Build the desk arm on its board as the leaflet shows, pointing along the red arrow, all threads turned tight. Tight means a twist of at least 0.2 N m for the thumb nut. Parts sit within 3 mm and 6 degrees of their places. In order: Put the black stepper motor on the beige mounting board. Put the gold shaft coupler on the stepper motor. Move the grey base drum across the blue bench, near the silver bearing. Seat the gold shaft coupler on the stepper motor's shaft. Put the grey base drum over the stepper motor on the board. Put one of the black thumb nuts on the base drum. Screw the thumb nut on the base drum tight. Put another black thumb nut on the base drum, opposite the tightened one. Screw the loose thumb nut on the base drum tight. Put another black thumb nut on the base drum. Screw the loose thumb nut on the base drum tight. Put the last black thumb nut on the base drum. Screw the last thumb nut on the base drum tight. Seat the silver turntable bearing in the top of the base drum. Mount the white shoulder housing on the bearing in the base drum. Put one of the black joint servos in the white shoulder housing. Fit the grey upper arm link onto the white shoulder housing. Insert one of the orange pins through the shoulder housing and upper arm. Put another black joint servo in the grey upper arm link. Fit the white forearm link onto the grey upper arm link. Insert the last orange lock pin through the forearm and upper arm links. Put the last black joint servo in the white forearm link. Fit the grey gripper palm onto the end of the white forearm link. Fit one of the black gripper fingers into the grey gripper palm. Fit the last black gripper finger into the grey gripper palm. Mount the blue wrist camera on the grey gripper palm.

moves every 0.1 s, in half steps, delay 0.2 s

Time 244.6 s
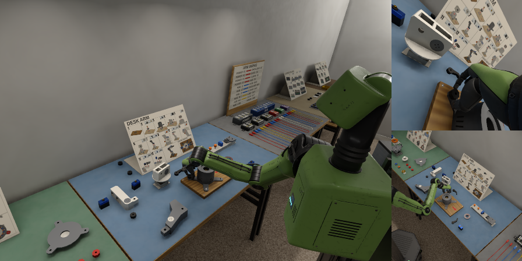C528 R499696498518598511449500586015t508527624i523568626m507545570r490542562e575662457

Rt506512499i496489498
Rt510513498i493487496
Rt511508499i494490497
hold
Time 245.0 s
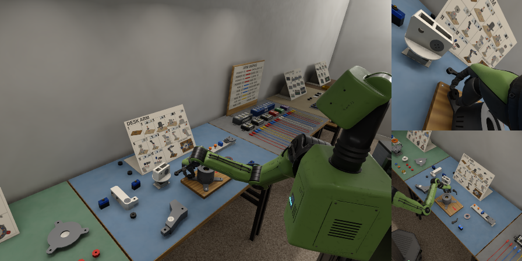C528 R499696498518598511449500586002t501536624i530560625m507545570r490542562e575662457

Rt512507499i494491497
Rt512508498i493491496
Rt514508498i493491496
Rt515509497i493490496
Rt516509497i494489496
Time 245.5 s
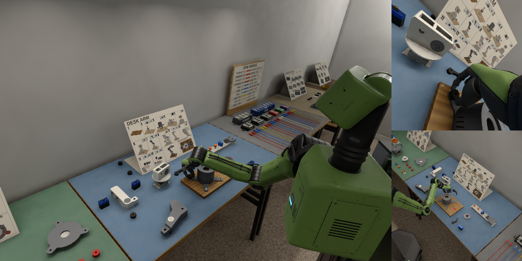C528 R499696498518598511449500586004t502534624i525562626m507545570r490542562e575662457

Rt516510497i494489496
hold
Rt509510497i498489497
Rt508503499i499496499
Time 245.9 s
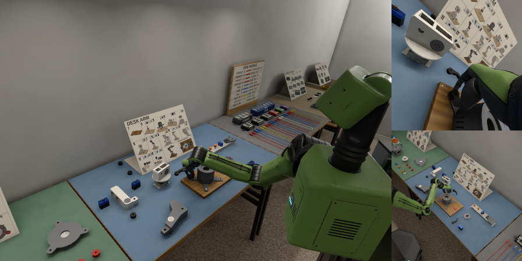C528 R499696498518598511449500586008t509531624i518564625m507545570r490542562e575662457

Rt508496500i498504500
Rt508495501i498505500
R504498500500502500500t504496500
Ri500502500
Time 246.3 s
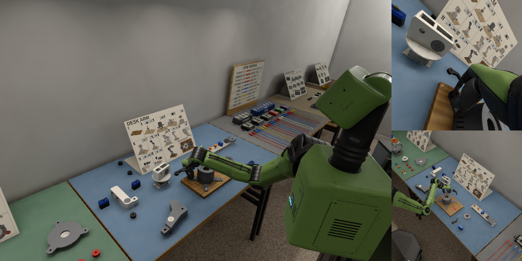C528 R499696498518598511449500586011t513529624i516566626m507545570r490542562e575662457

R500500500t499499500
Ri501500500
Ri500499500m500500501
Rt499499500m499499504r500499503
Rr500498504
R500500500500498498500t499497500i500502500m500499504
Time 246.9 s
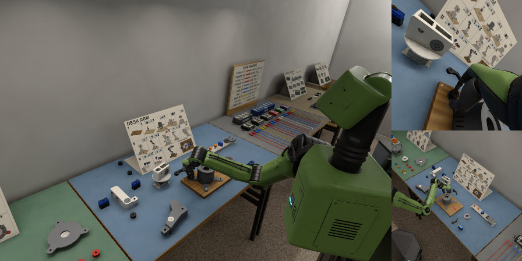C528 R499696498518598511449500586017t516525624i515570626m507545570r490542562e575662457

R498500500504490498500m500500502
R498502498508480497500m500500501
R498502498510474497500
R500502498510474497500
